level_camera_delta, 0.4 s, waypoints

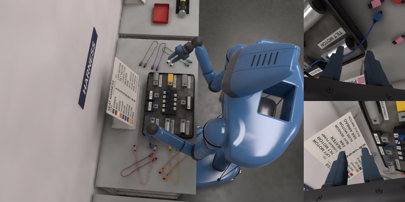R 64 1635 1028, -72 68 -13, 68 65 -34, 28. L -82 1805 562, -5 97 22, -78 9 -62, 40. Base. Camera 1986, -4 91 40, 100 4 0

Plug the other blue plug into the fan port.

R500500500 L475589451474472474500 B500500500
